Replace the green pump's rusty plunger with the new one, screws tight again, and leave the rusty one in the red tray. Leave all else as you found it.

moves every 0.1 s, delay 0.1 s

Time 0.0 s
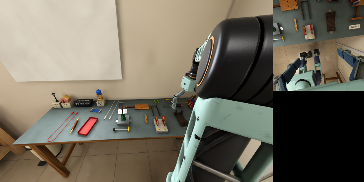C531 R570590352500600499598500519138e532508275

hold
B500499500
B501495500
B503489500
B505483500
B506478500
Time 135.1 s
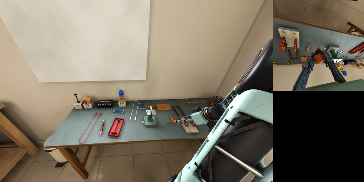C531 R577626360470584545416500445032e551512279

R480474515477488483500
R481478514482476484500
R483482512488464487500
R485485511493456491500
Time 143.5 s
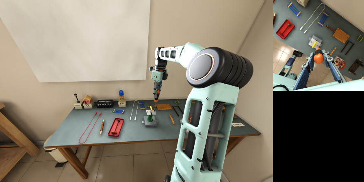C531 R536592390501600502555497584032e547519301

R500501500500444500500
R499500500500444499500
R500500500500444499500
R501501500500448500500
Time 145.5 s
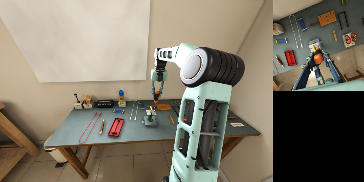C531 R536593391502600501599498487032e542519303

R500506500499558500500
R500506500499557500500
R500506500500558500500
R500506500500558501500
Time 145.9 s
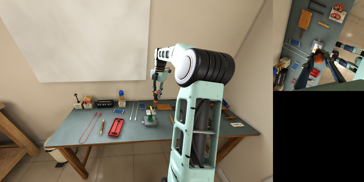C531 R536594391502600499555498417032e538519304

R500506500499557501500
R500506501499558500500
R500506500499558500500
R500506500500553500500e497500499
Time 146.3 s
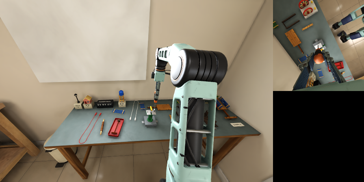C531 R536594391500600498472498404032e535519305

R500506500500534500500
hold
hold
hold
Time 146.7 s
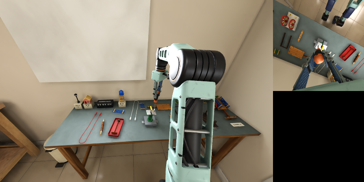C531 R536593391499600498430498429032e534519304

R500501500
R500497501500497500500
R500496500500478500500
R500496500500456500500
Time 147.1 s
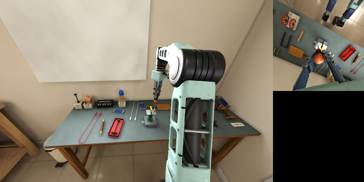C531 R536593390499600498434498425032e534519304

R500498500500446500500
R501500500500444500500
R501500500500444499500
R500500500500444499500
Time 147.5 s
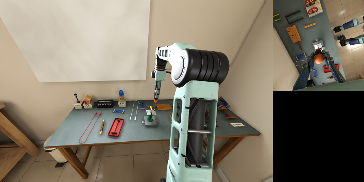C531 R537592390501600497510497400032e536519304

R499500500500444500500
R500500500500444500500e510499497
R501500500500444500500
R500500500500443500500
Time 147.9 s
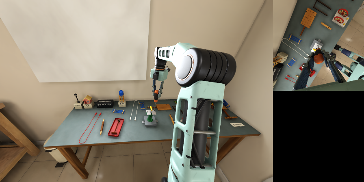C531 R536593390502600499581497442032e539519303

R500500500500444500500
R500499500500444499500
R500500500500444500500
R500500500500444500500
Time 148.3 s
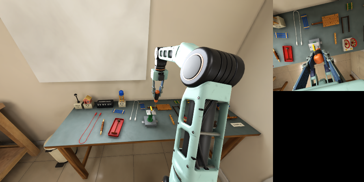C531 R536592390502600501597498524032e542519302

R500500500500445500500e512502498
R499500500500444499500
R500500500501444499500
R500500500500444500500
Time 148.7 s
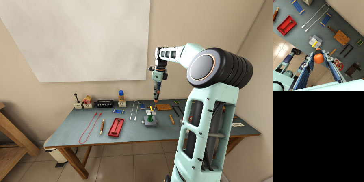C531 R536593390501600502545498589032e547520302

R500499500500444500500
R500500501500443500500e516506503
R500500500500444500500
R501501500500448500500
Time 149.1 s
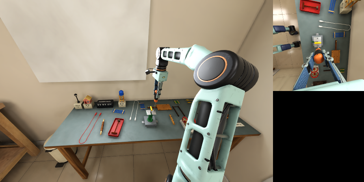C531 R536593391499600502462498593032e552522303

R500505500500468500500
R499508499500493500500
R500506499500522500500
R500505500500545500500
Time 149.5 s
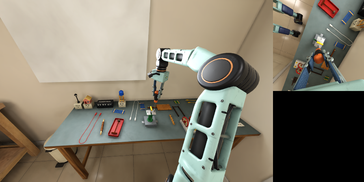C531 R536594391498600501435498576032e556523304

R500505501499555500500
R500505501499557500500
R500505501500557500500e489497498
R500505500500557500500
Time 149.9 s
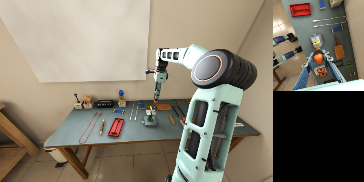C531 R536594391499600502510498600032e550521303

R501505500500558500500
R501505500500558500500
R501505501499557500500
R501505501499557500500
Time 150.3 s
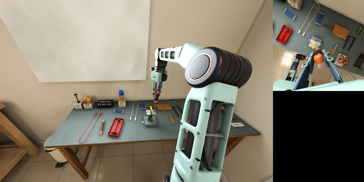C531 R536594391501600502581498558032e545519302

R501505500499558500500
R500505499500558500500
R500505500500558500500e494500502
R500505500499557500500
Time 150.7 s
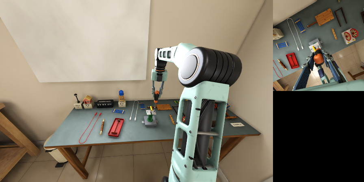C531 R536594391502600501597498476032e541519303

R501505500499557501500
R501505500500558501500
R500505500499557500500
R500505501499558500500
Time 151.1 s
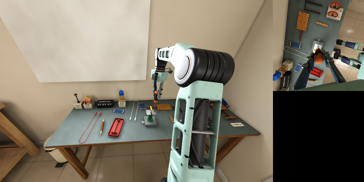C531 R536594391501600499546498411032e538519304

R500505500499558500500
R500505500500557500500
R500505500500558500500
R500505500500554500500e497499499
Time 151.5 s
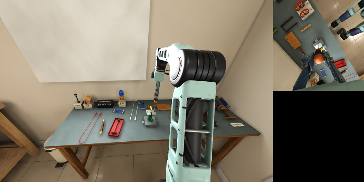C531 R536594391500600498463498407032e535519305

R500505500500533500500
R500505501500512500500
R500505501
hold
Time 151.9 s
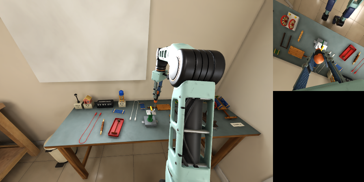C531 R536594391499600498430498429032e534519304

R500505500500501500500
R500501500
R500497501500497500500
R500496501500477500500
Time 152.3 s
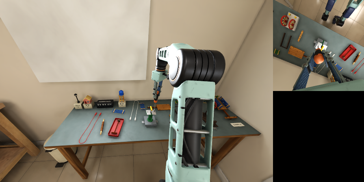C531 R536594390499600498430498429032e534519304

R500496500500456500500
R501499499500447500500
R501500500500444499500
R500500500500444499500
